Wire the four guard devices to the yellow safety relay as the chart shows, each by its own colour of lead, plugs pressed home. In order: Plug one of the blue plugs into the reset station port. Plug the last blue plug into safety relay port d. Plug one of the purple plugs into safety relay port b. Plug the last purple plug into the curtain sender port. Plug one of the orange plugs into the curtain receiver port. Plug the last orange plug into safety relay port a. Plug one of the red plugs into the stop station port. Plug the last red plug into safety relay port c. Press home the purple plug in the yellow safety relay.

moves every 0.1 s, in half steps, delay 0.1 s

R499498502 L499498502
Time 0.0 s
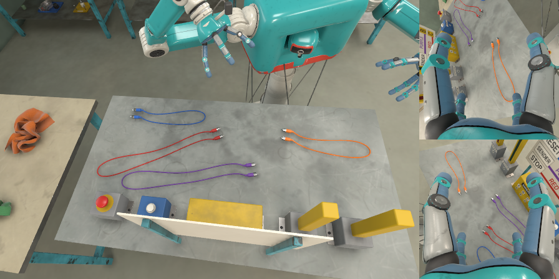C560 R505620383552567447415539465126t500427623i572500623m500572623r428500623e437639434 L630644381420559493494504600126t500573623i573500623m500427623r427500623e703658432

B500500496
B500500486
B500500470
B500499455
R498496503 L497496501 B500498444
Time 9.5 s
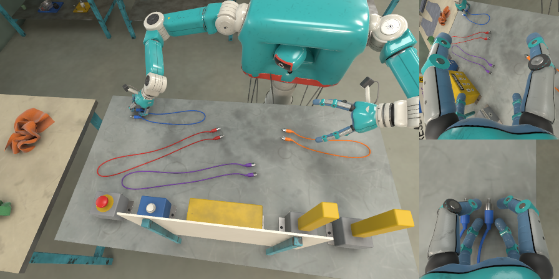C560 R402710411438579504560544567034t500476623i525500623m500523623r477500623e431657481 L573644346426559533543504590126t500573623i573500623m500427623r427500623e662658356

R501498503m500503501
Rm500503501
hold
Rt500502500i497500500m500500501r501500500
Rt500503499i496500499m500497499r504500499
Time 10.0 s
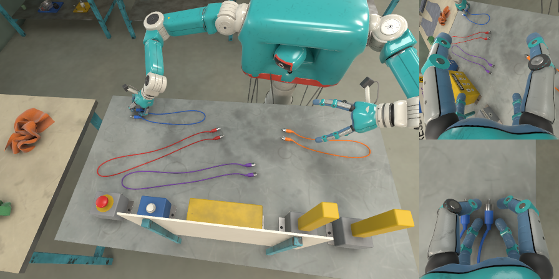C560 R402710411438579504560544567034t500476623i524500623m500523623r476500623e431657481 L573644346426559533543504590126t500573623i573500623m500427623r427500623e662658356

R501502503t500511496i484500494m500485494r516500494
R500504500t500518491i474500486m500474486r527500486
R500502500t500525485i466500475m500466475r534500475
Rt500519487i473500479m500468475r532500475
Rt500512492i483500487
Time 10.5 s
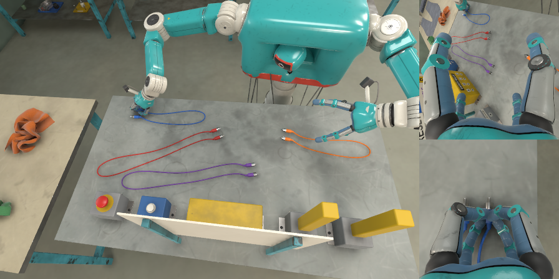C560 R402711411438579504560544567008t500493615i503500613m500514620r485500620e431658481 L573644346426559533543504590126t500573623i573500623m500427623r427500623e662658356

hold
Ri484500489
hold
hold
Ri484500488
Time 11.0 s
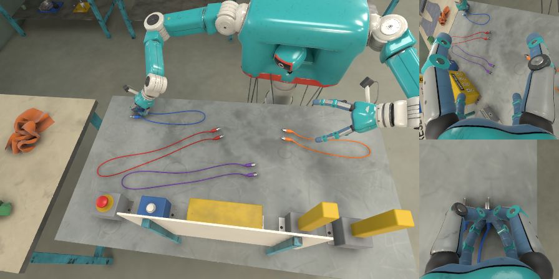C560 R402711411438579504560544567008t500493616i502500613m500514620r485500620e431658481 L573644346426559533543504590126t500573623i573500623m500427623r427500623e662658356

hold
hold
hold
hold
R503474495
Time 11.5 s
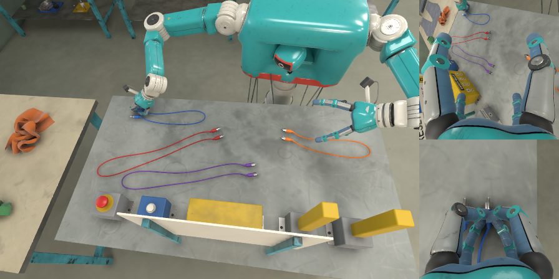C560 R402711411438579504560544567008t500493616i502500613m500514620r485500620e431658481 L573644346426559533543504590126t500573623i573500623m500427623r427500623e662658356

R510450483501498498500
R524436454500488500500
R537438429500476500500
R539450416500464500500
R540464415500458500500
